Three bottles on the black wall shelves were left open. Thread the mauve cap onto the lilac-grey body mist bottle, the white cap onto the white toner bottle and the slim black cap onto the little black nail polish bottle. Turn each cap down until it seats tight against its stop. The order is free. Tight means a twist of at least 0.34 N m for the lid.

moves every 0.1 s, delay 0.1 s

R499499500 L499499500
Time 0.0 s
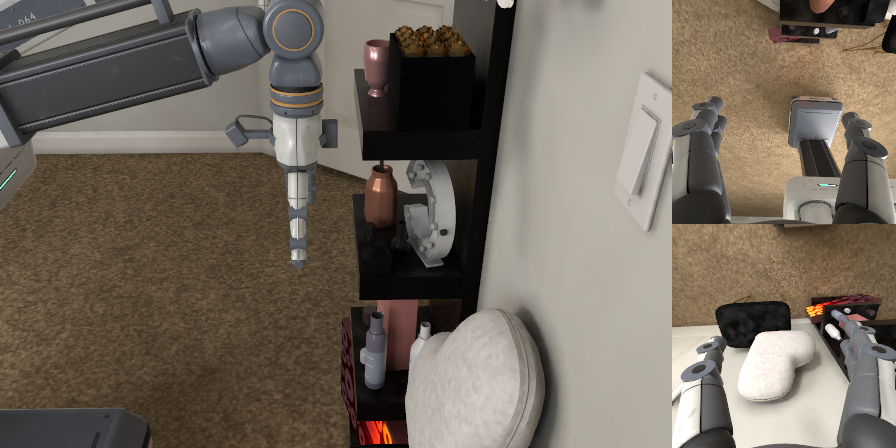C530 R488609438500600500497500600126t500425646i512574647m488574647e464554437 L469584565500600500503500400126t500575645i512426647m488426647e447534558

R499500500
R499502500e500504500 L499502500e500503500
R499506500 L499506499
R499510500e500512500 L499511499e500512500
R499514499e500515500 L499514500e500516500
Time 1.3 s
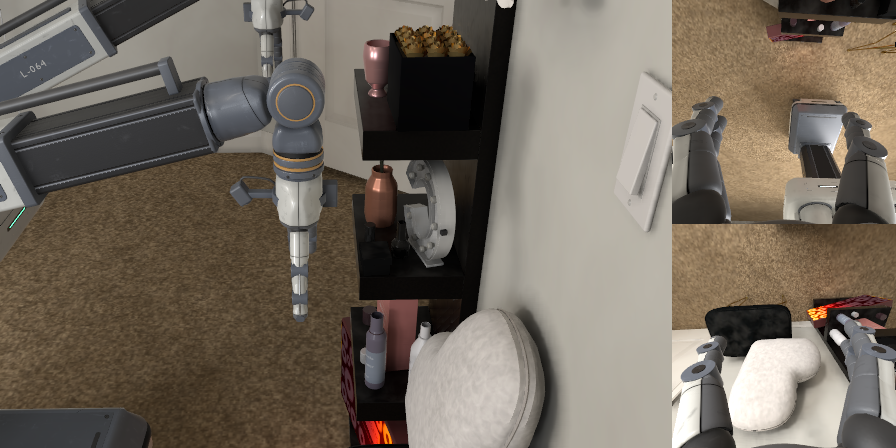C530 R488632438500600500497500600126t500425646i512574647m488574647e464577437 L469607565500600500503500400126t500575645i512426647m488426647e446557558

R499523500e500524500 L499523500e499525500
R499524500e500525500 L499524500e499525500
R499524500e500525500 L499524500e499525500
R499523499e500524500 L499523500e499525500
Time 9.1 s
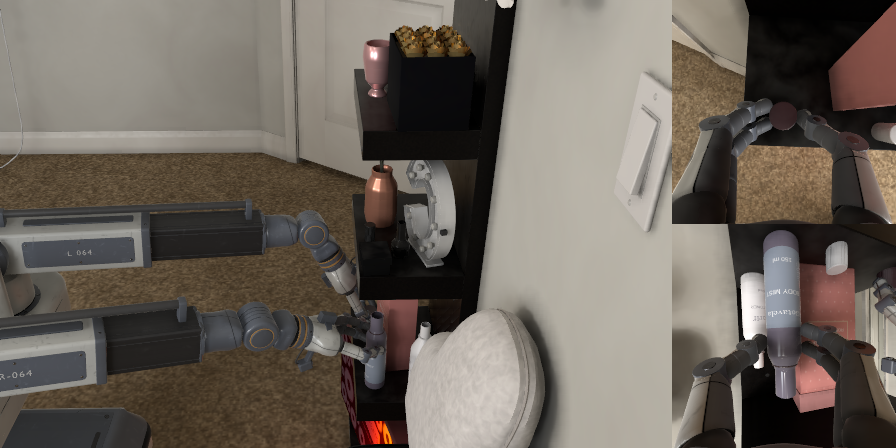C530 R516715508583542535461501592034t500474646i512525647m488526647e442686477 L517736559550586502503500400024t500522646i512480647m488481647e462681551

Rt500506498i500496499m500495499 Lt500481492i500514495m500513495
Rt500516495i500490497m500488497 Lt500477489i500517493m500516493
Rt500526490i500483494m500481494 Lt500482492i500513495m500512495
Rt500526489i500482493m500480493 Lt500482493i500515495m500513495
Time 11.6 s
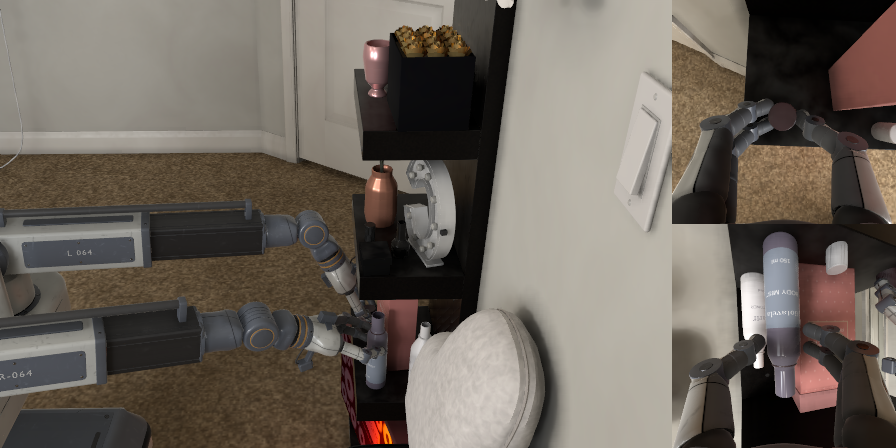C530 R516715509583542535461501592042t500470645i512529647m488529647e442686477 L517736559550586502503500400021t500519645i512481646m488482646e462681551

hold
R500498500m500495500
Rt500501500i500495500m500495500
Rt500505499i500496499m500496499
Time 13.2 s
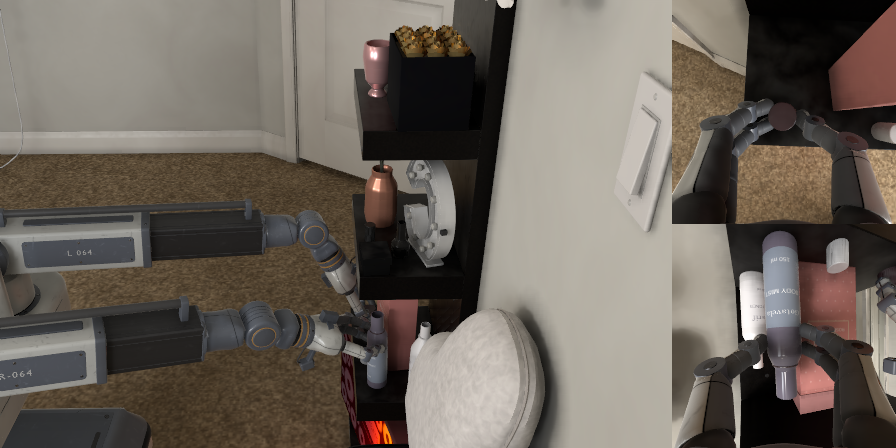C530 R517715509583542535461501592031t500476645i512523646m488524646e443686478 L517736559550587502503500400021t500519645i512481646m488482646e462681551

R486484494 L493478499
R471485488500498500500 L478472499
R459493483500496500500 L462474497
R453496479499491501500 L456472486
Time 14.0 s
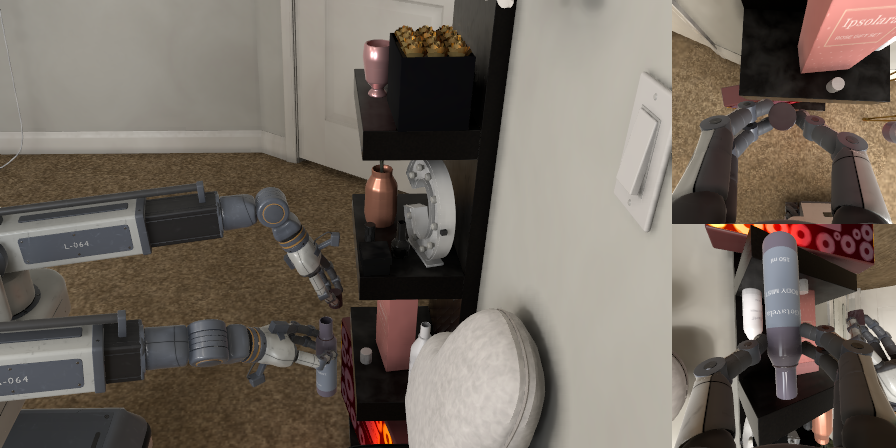C530 R486710496568546558435501576031t500476645i512523646m488524646e422680457 L495713542549587502503501400020t500519645i512481646m488482646e441663539

R474495489499485501500 L478467452500500502500
R486497495499491501500 L478466452500500503500
L477466452
L477467452499500502500
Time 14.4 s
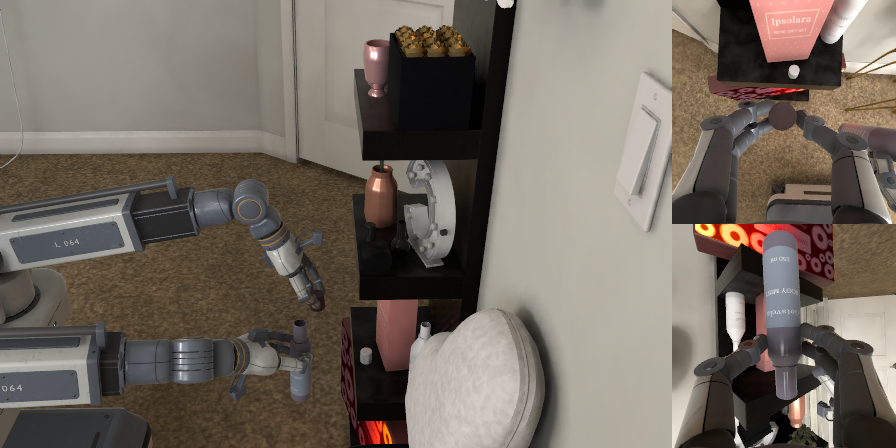C530 R481710494561547564427501569031t500476645i512523646m488524646e420678450 L487702525546589502503501400020t500519645i512482646m488482646e434652523

L477467453499501502500
L479469455500501503500
L481471459
L485478468500500502500
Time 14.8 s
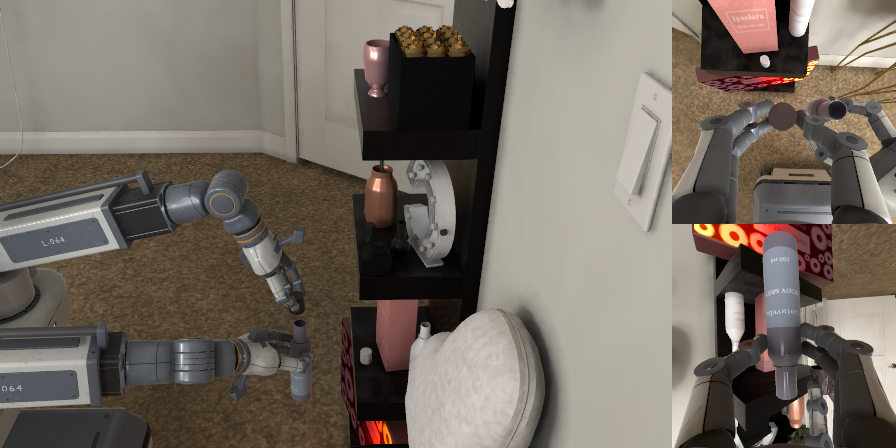C530 R481710494561547564427501569031t500476645i512523646m488524646e420678450 L479690507544590502502501400020t500519645i512482646m488482646e428642509

L490484478
L495492489
L498496496
L499498499499500500500
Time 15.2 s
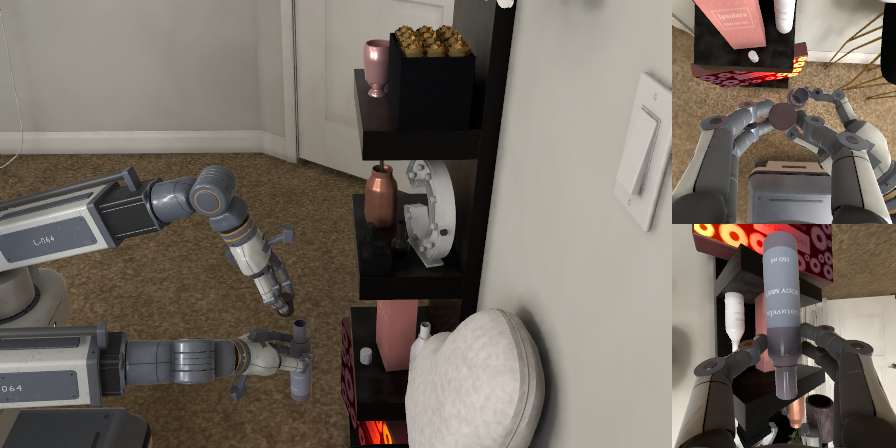C530 R481710494561547564427501569031t500476645i512523646m488524646e420678451 L476686501543590502502501400020t500519645i512482646m488482646e426639504

hold
hold
hold
hold
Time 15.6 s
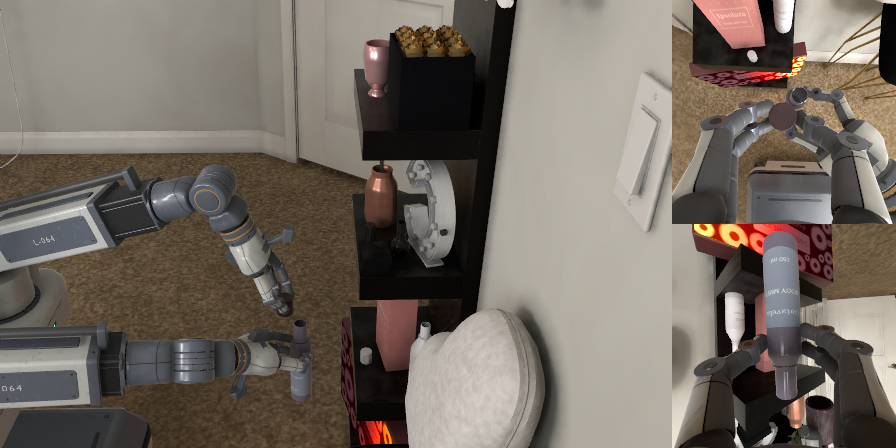C530 R481710494561547564427501569031t500476645i512523646m488524646e420678450 L476686501543590501502500400020t500519645i512482646m488482646e426639504

R499500500
hold
hold
R500498500
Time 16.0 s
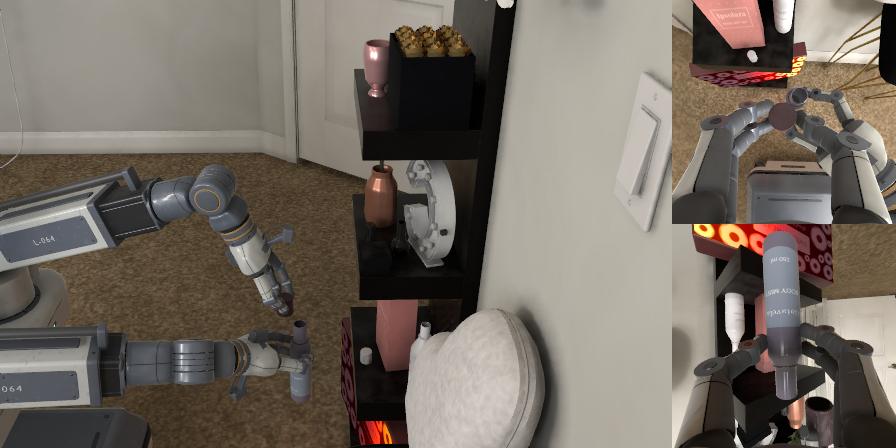C530 R481710494561547564427501569031t500476645i512523646m488524646e420679451 L476686501543590501502500400020t500519645i512482646m488482646e426639504

hold
hold
L503499495503500497500
L507499489506500495500
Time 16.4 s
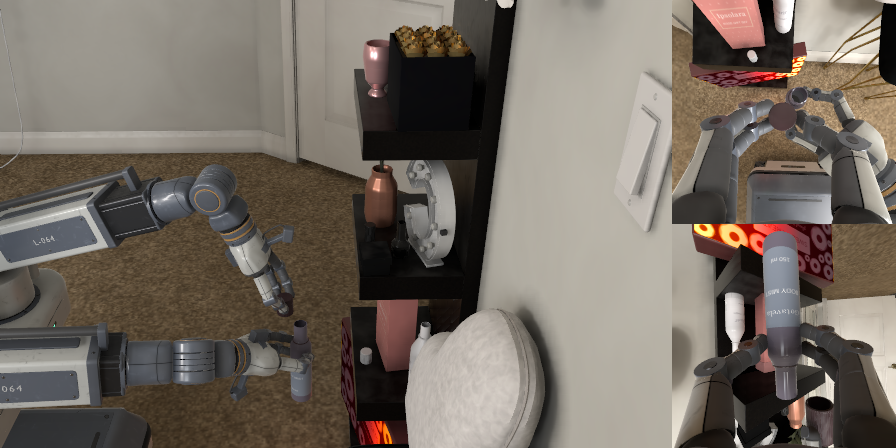C530 R481710494561547564427501569031t500476645i512523646m488524646e420679451 L477686500545589503502502400020t500519645i512482646m488482646e426639504

L510499484509500493500
L511499484509500493500
L508502487507500494500
L505504492504500496500
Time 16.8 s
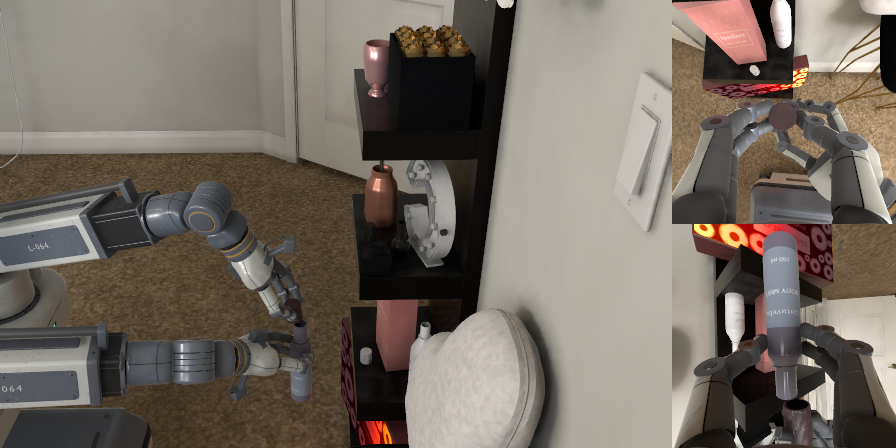C530 R481710494561547564427501569031t500476645i512523646m488524646e420679451 L481686495551585512503512401020t500519645i512482646m488482646e426641494

L502503496
L500501499
hold
hold
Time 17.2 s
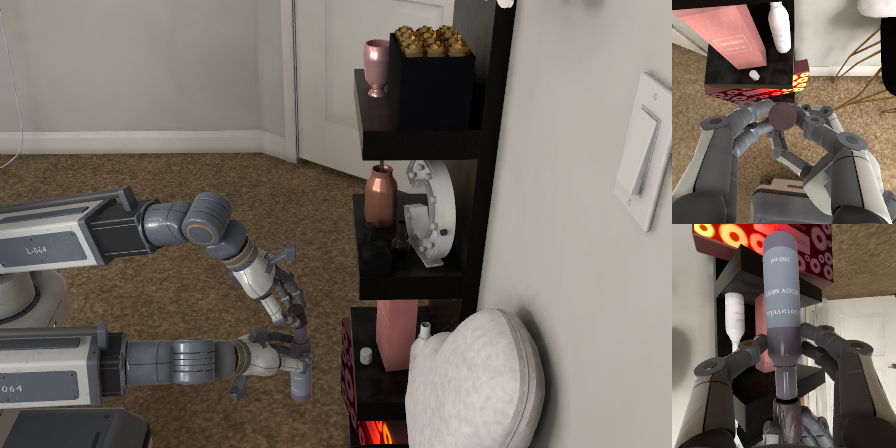C530 R481710494561547564427501569031t500476645i512523646m488524646e420679451 L481687494552584513503514401020t500519645i512482646m488482646e426643493

hold
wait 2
L500501500
L500502500501499499500
L501502501
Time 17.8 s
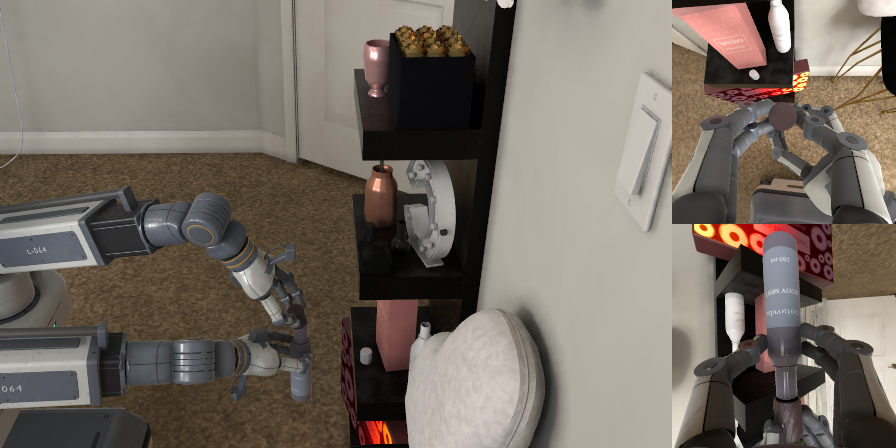C530 R481710494561547564427501569031t500476645i512523646m488524646e420679451 L481688494553584514503514401020t500519645i512482646m488482646e426644493

L501501501500500500500
L502500502499500501500
L502499503498500502500
L503498504495500504500
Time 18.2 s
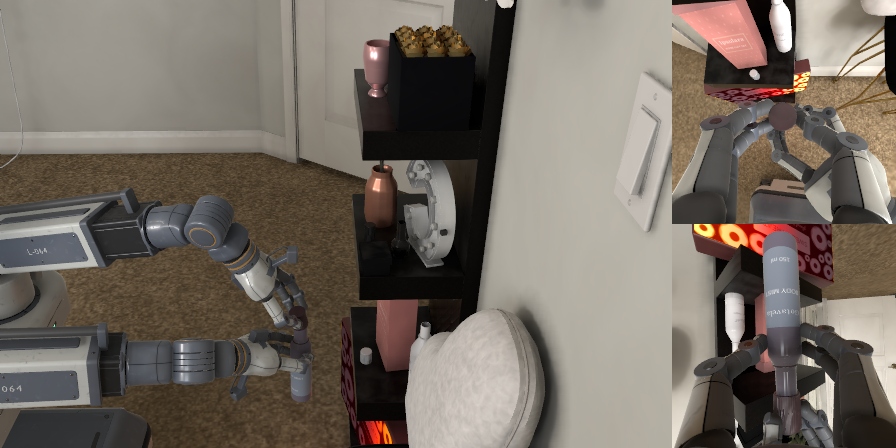C530 R481710494561547564427501569031t500476645i512523646m488524646e420679451 L482689494552585513503513401020t500519645i512482646m488482646e427644493

L504497505493500507500
L504498504491500509500
L503499504490500509500
L501500502493500506500
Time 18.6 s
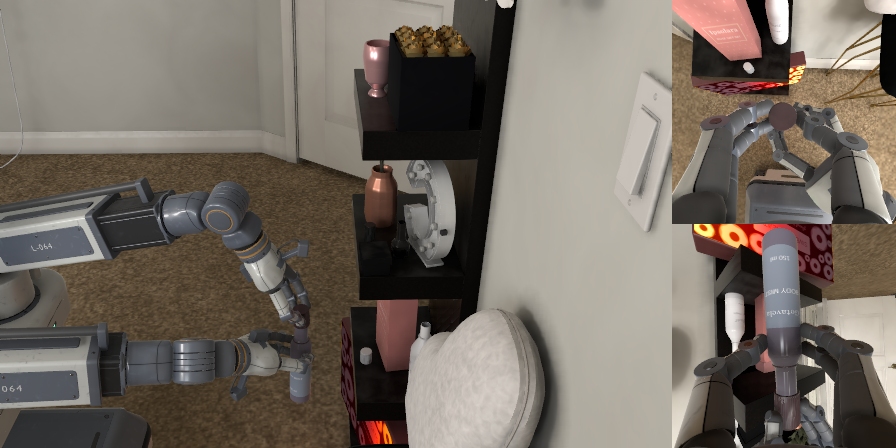C530 R481710494561547564427501569031t500476645i512523646m488524647e420679451 L484689496541591501503500400020t500519645i512482646m488482646e434640499

L499501500
L498503498
L497504498501500499500
L498504499
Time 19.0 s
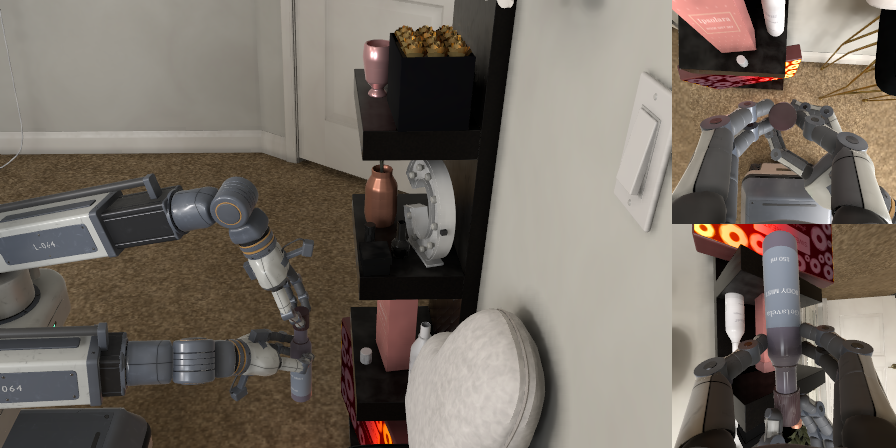C530 R481710494561547564427501569031t500476645i512523646m488524646e420679451 L483690496540591501503500400020t500519645i512482646m488482646e435641500

L499504499501500499500
L500504500
L499504500
L499504500
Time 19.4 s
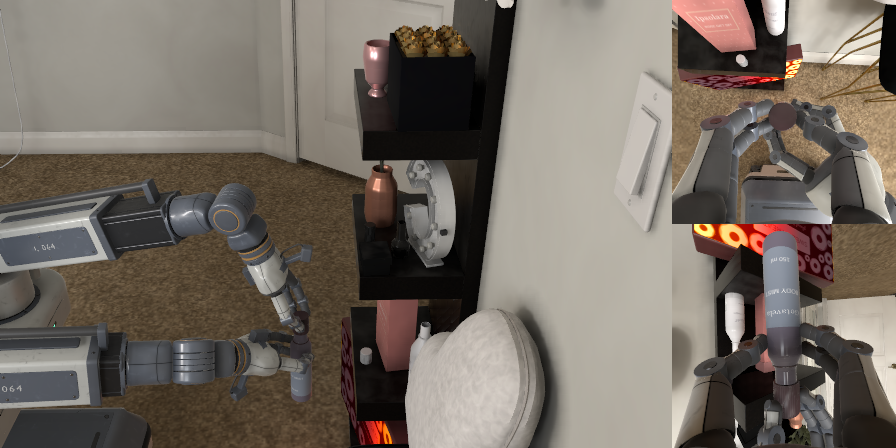C530 R481710494561547564427501569031t500476645i512523646m488524646e420679451 L483692496541591502503501400020t500519645i512482646m488482646e434643500

L499504500
L500504500
L500504500
hold
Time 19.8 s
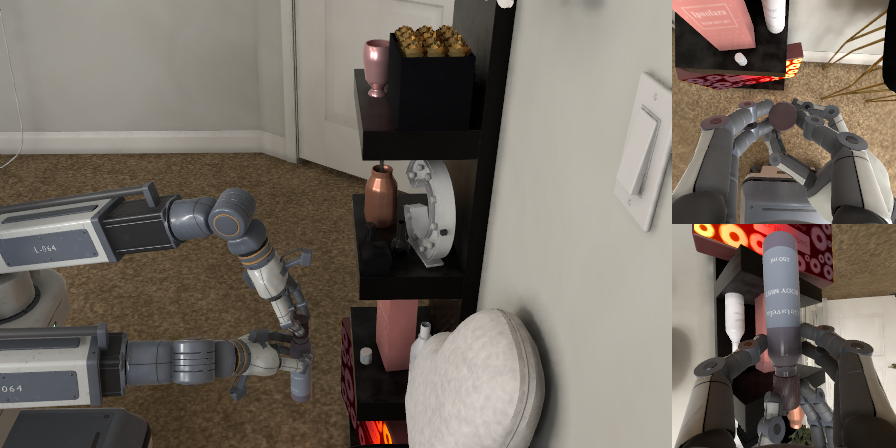C530 R481710494561547564427501569031t500476645i512523646m488524646e420679451 L483694495541591502503501400020t500519645i512482646m488482646e434645500

L499500500
hold
hold
Lt500478490i500519492m500517493
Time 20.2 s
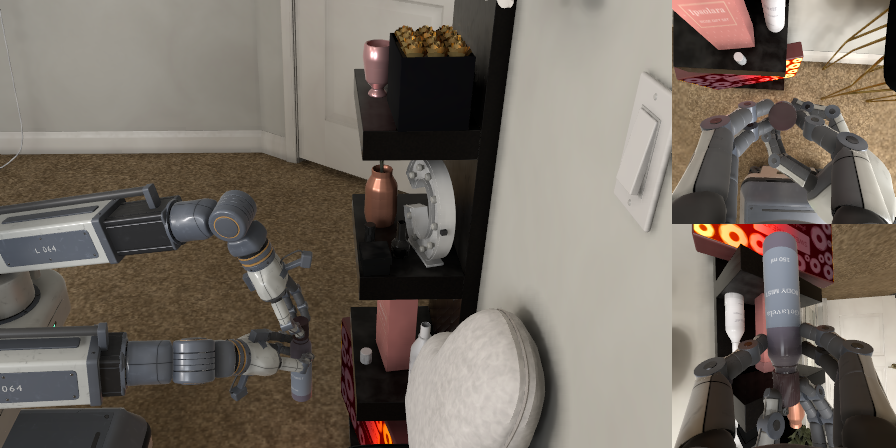C530 R481710494561547564427501569031t500476645i512523646m488524646e420679451 L483695495541591501503500400020t500519645i512481646m488482646e434645500

Lt500490496i500509497m500508497
Lt500501500i500499500m500499500
Lt500502500i500498500m500498500
Lt500502500i500497500m500497500
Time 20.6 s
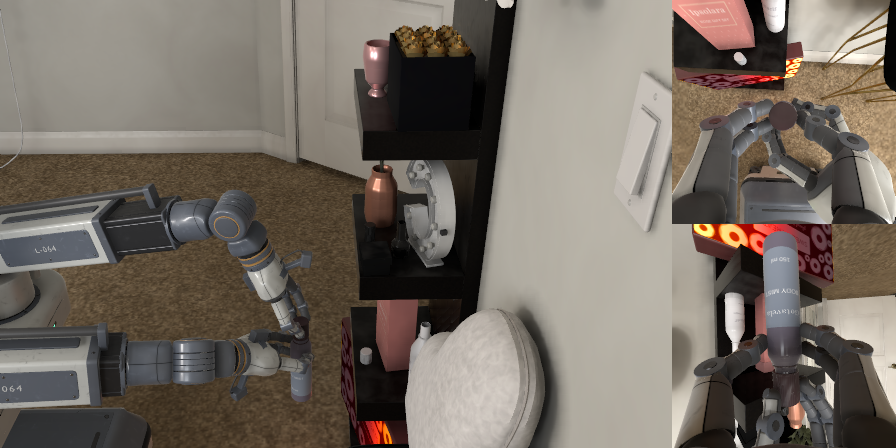C530 R481710494561547564427501569031t500476645i512523646m488524646e420679451 L483695495541591502503501400025t500522645i512479647m488480646e434645500

Lt500503500i500497500m500496500
Lt500507500i500493500m500492500
Li500494500
Lm500495500
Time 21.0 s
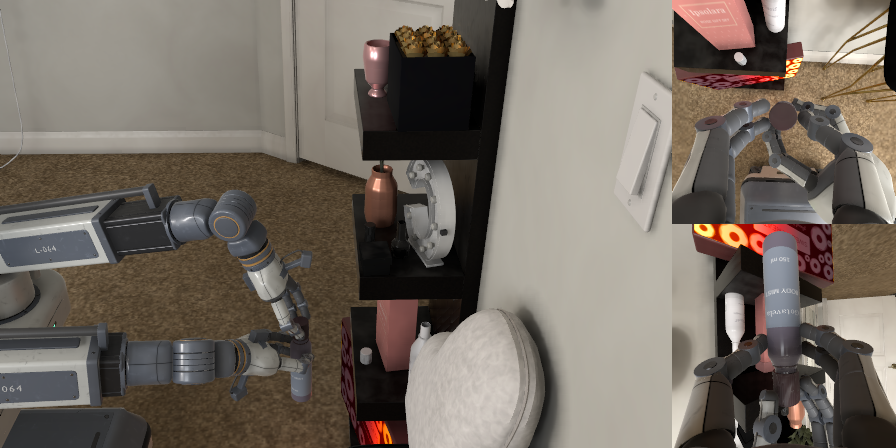C530 R481710494561547564427501569031t500476645i512523646m488524646e420679451 L483695495541591502503501400037t500528645i512473647m488473647e434645500

hold
Rt500525491m500479493
L500499500500498502500
L501499500500495505500
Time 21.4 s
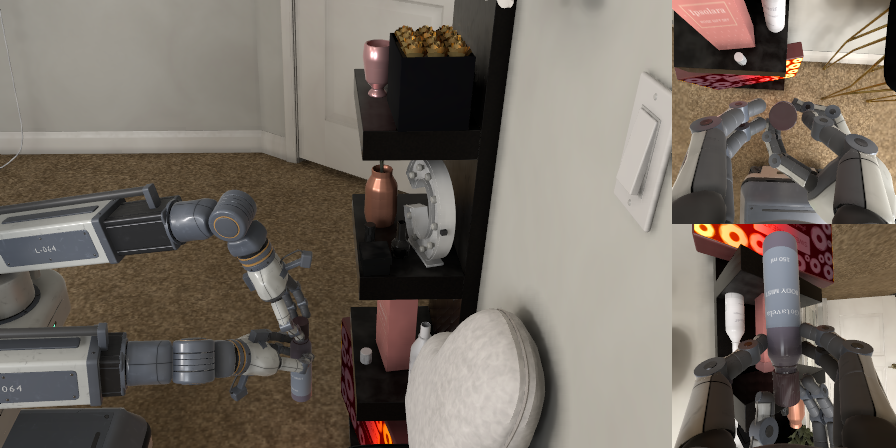C530 R481710494561547564427501569031t500476645i512523646m488524646e420679451 L483695496540591502503501400039t500529645i512472647m488472647e434645499

L502498499499490509500
L502498499498484513500
L502498499497479514500
L502498500496476513500
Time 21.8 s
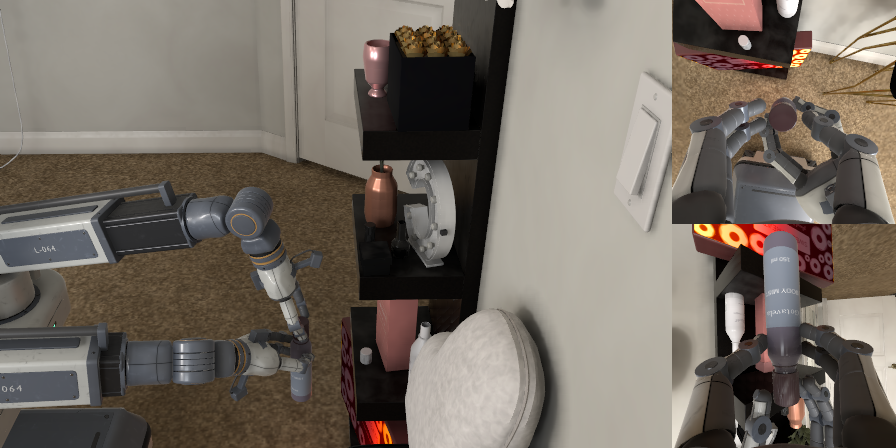C530 R481710494561547564427501569031t500476645i512523646m488524646e420679451 L484695495523597506527500404039t500529645i512472647m488472647e444642497

L502498500496474512500
L502499501495473511500
L502499501495472509500
L501499501495471507500
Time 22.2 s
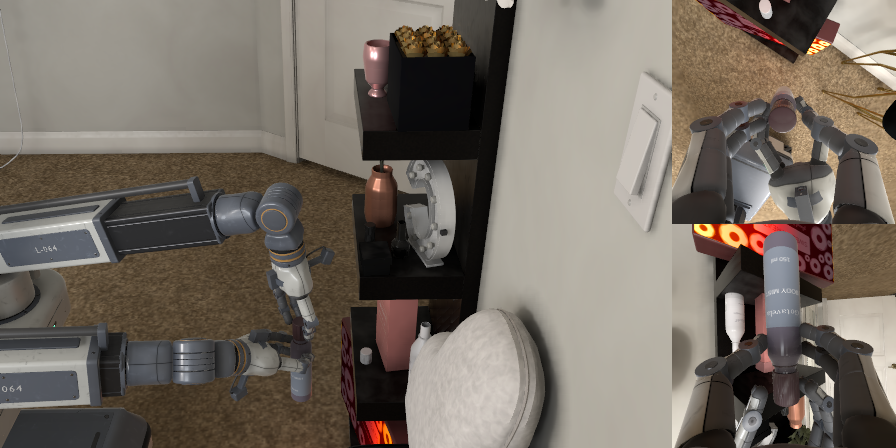C530 R481710494561547564427501569031t500476645i512523646m488524646e420679451 L484695496506600505561500421039t500529645i512472647m488472647e455640497

L500499501495469505500
L500499501495469504500
L500499501497472502500
L500498501498478501500t500499500i500502500m500502500
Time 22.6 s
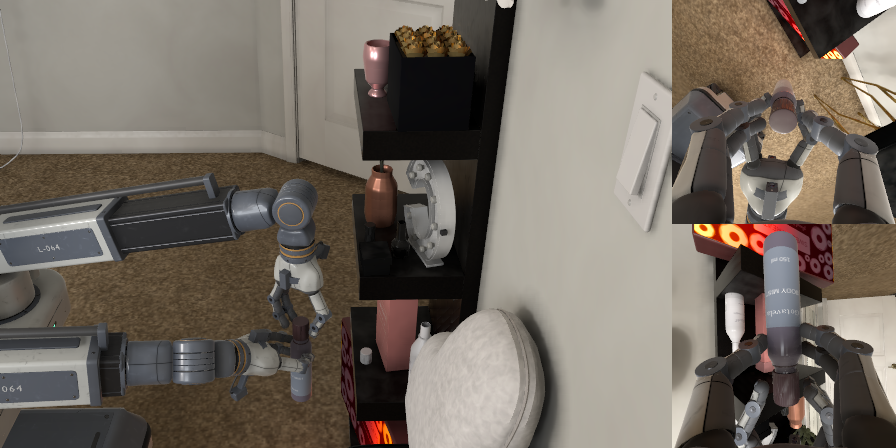C530 R481710494561547564427501569031t500476645i512523646m488524646e420679451 L484695496501600500587500451039t500529645i512472647m488472647e459640499

L499498501499487500500t500495500i500505500m500505500
hold
L499499500500499500500i500505500m500505500
Lt500496500i500505500m500505500
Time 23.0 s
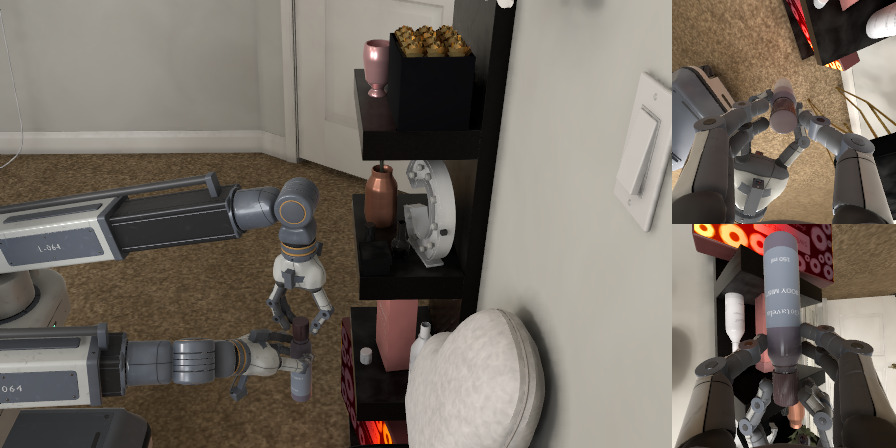C530 R481710494561547564427501569031t500476645i512523646m488524646e420679451 L484695496501600500591499458030t500524645i512477647m488477647e459640500

Lt500496500i500505500m500505500
Lt500496500i500505500m500505500
Lt500498500i500505500m500505500
Lt500501500i500505500m500501500
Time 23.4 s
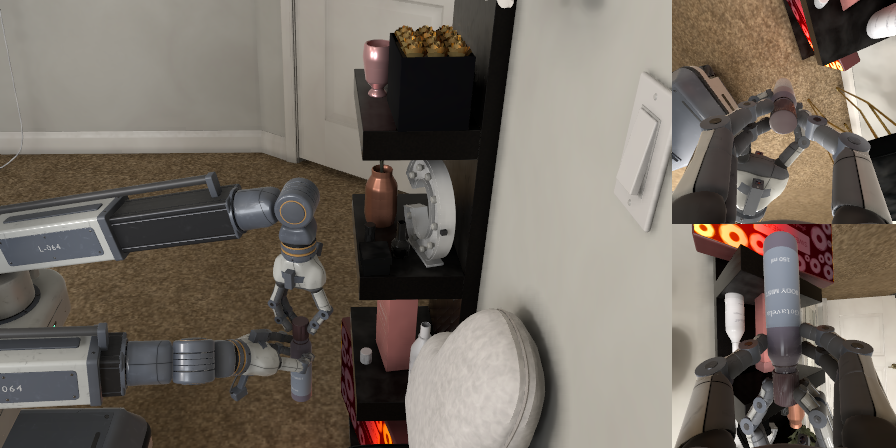C530 R481710494561547564427501569031t500476645i512523646m488524646e420679451 L484695496500600500591500458023t500522646i512482647m488481647e460640500

Lt500494498i500504498m500505498
Lt500483494i500511496m500511496
Lt500477491i500515494m500516494
Lt500482492i500512495m500513495
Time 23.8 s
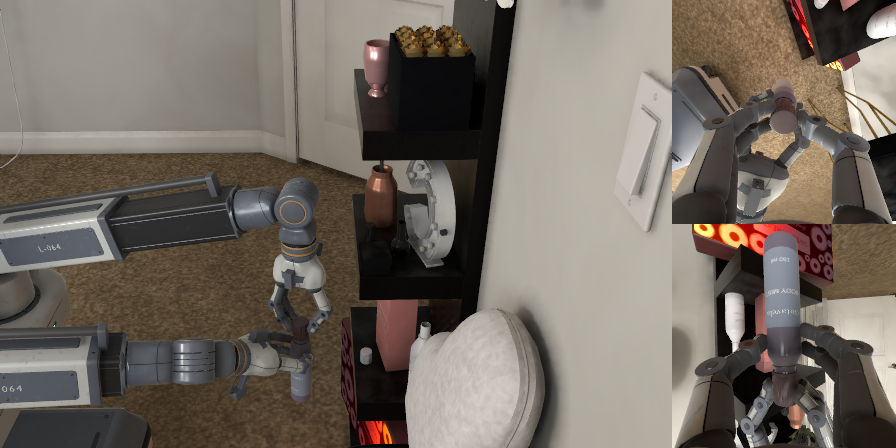C530 R481710494561547564427501569031t500476645i512523646m488524646e420679451 L484695496500600500591500458020t500520645i512484646m488482646e459640500

Lt500482493i500513495m500514495
hold
hold
L500498499500511500500
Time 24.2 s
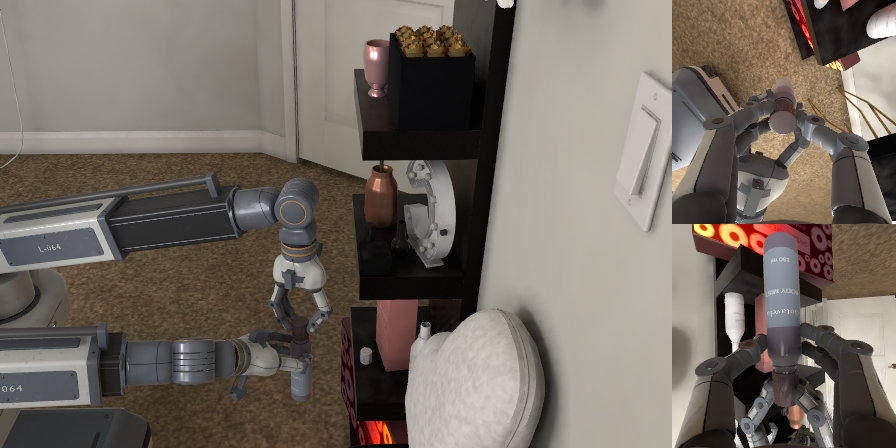C530 R481710494561547564427501569031t500476645i512523646m488524646e420679451 L484695496500600500590500457020t500520645i512484646m488482646e460640500

L500498499500525500500
L500499499500541500500
L499499500500552500500
L499499499500558500500
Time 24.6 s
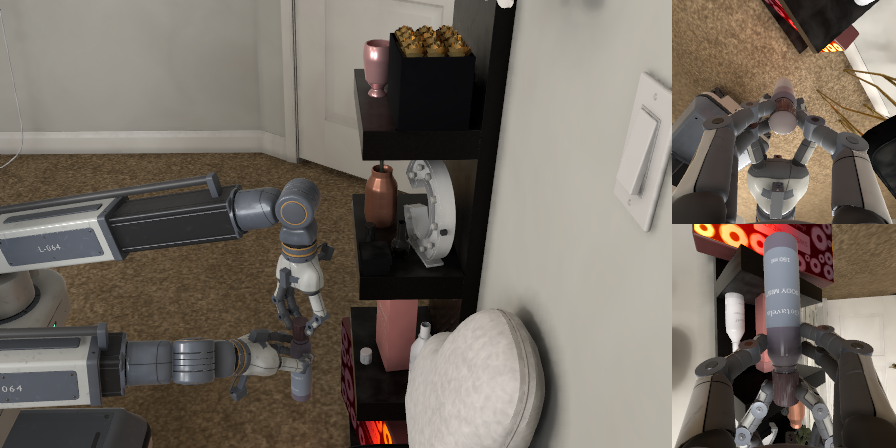C530 R481710494561547564427501569031t500476645i512523646m488524646e420679451 L484695496500600500552500414020t500520645i512484646m488482646e460640500

L499498499500560500500t500481492i500514495m500515494
L499499499500560500500t500479491i500516494m500517494
L499499500500560500500t500477489i500517493m500519492
L499499500500559500500t500476489i500518493m500520492
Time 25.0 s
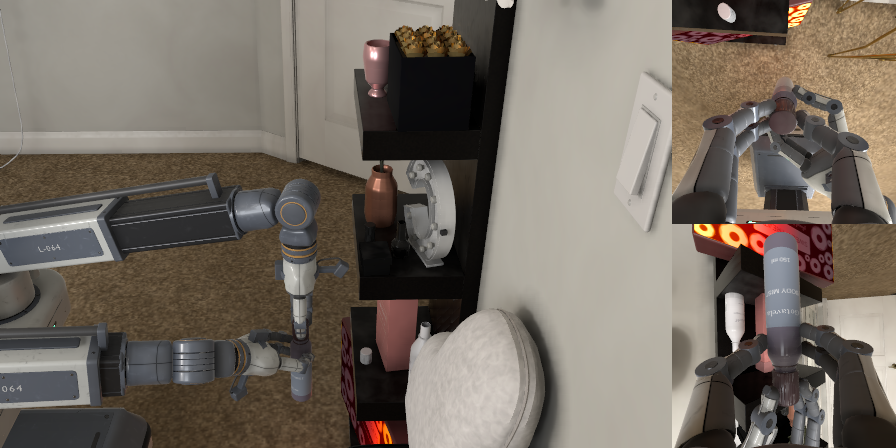C530 R481710494561547564427501569031t500476645i512523646m488524646e420679451 L484695495500600500472500404019t500519645i512484646m488482646e460640499

L499498500500560500500
L498498500500560500500i500518492
L498499500500560500500
L499499500500559500500
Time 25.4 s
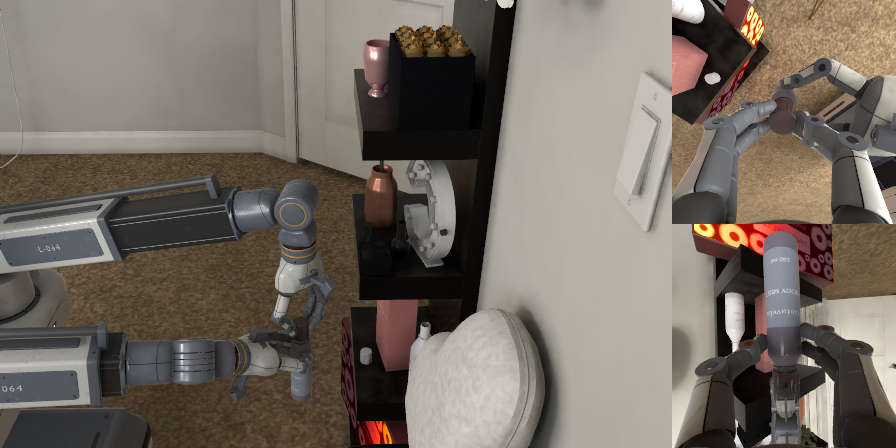C530 R481710494561547564427501569031t500476645i512523646m488524646e420679451 L484695495500600500411500455019t500519645i512484646m488482646e459640499

L499499500500560500500
L499498501500560500500
L499499501500560500500
L499499501500559500500
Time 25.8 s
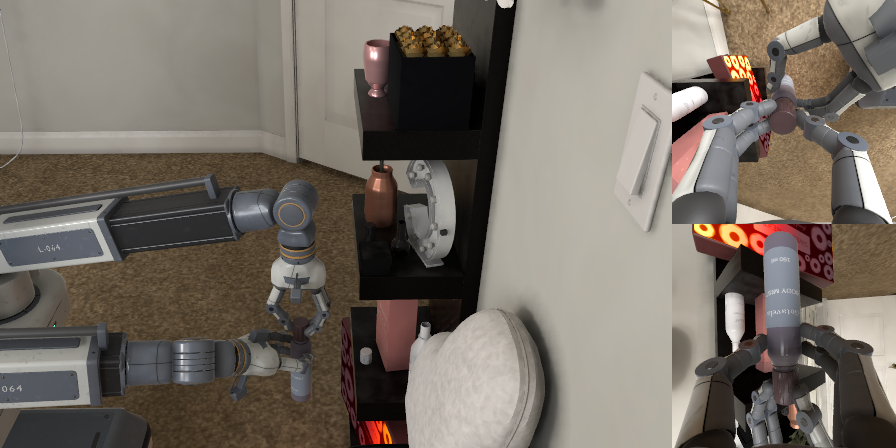C530 R481710494561547564427501569031t500476645i512523646m488524646e420679451 L484695495500600500403500524019t500519645i512484646m488482646e459640499

L499499501500560500500
L499498501500560500500
L499498501500559500500
L499499501500555500500
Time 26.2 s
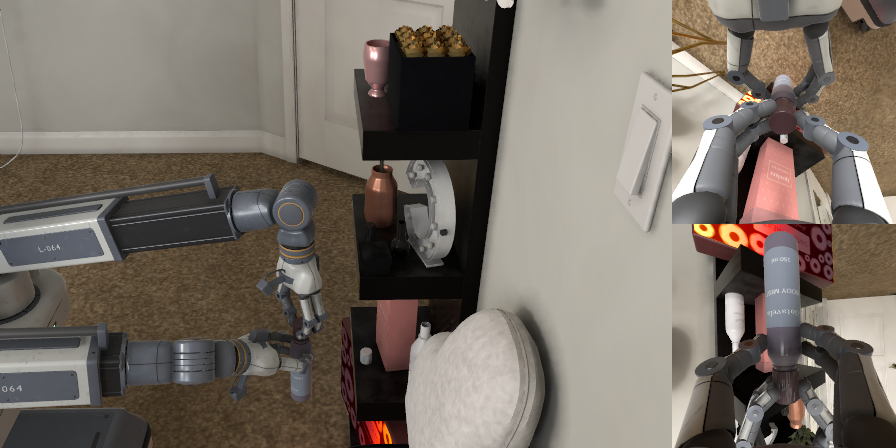C530 R481710494561547564427501569031t500476645i512523646m488524646e420679451 L484696496500600500451500587019t500519645i512484646m488482646e459640500

L500499501500549500500
L500499500500541500500
L500498500500533500500
L500498500501529500500
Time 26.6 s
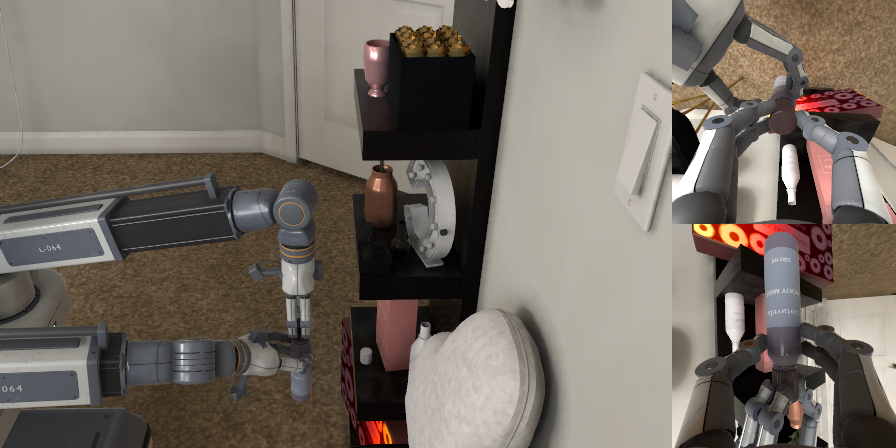C530 R482710494561547564427500569031t500476645i512523646m488524646e420679451 L484696496500600499508501600019t500519645i512484646m488482646e459640500

L500498500501529500500
L499499500500529500500
L499499501500528500500
L500498501500522500500
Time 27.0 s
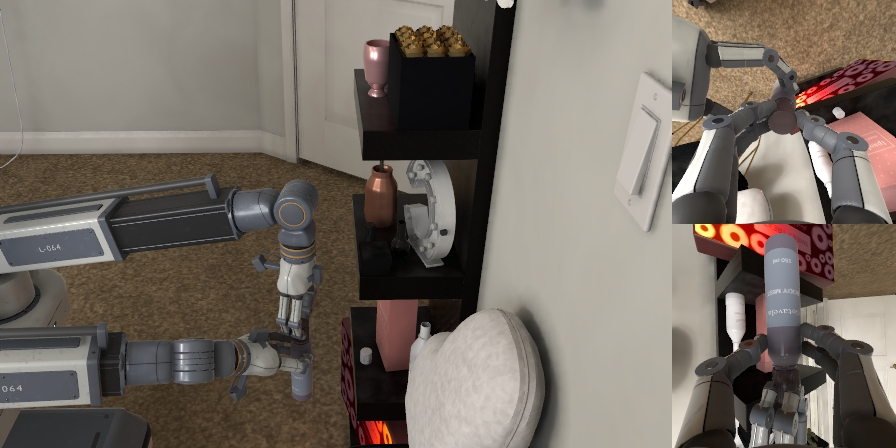C530 R482710494561547563428500569031t500476645i512524647m488525647e420679451 L484696496500600500545500590019t500519645i512484646m488482646e459641500

L500498500500515500500
Rt500524490m500476491 L499499500500496500500
hold
hold
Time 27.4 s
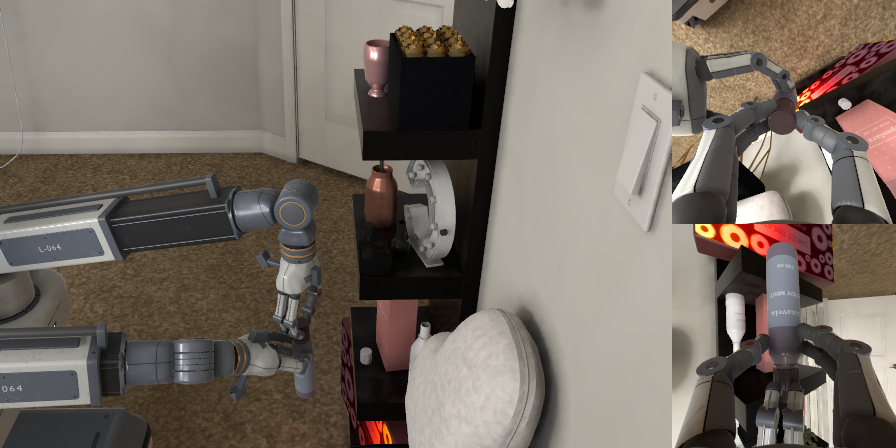C530 R481710494561547564428501569028t500477645i512521646m488525647e420679451 L484696496500600500548500588019t500519645i512484646m488482646e459641500

R500498500500500500500
hold
R500498500500501500500t500516495i500488497m500484495
Rt500504499i500497499m500496499
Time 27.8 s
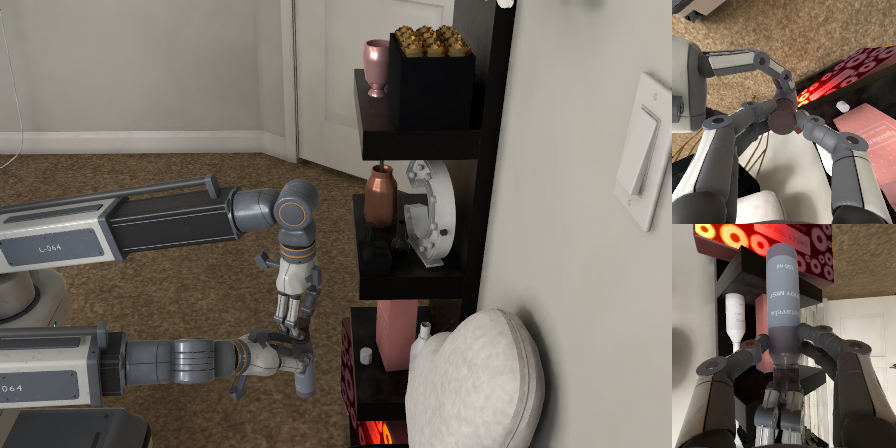C530 R481710494561547563428500569028t500477645i512521646m488525647e420678451 L484696496500600500548500588019t500519645i512484646m488482646e459641500

Rt500499500i500501500m500501500
Rt500498500i500503500m500502500
Rt500497500i500504500m500503500
Rt500495500i500505500m500504500
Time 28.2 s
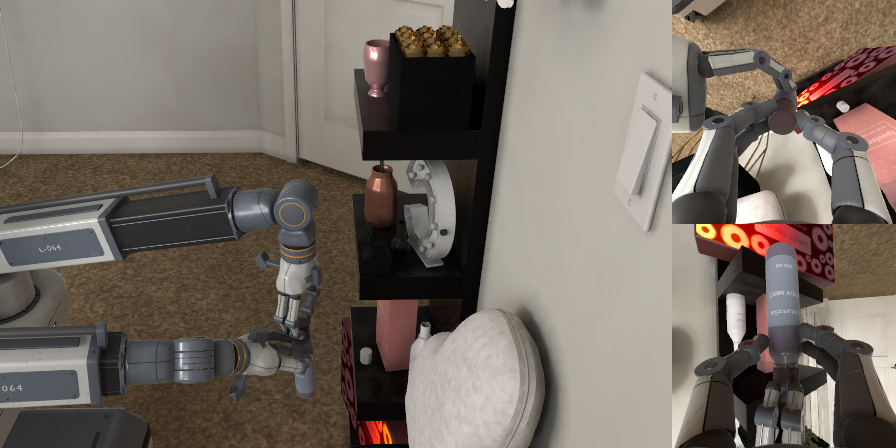C530 R482710494561547563428500570035t500474646i512524646m488528647e419678451 L484696496500600500548500588019t500519645i512484646m488482646e459641500

Rt500495499i500506500m500504499
Rt500496500i500506501m500501500
Ri500503500m500500499
Rm500499500
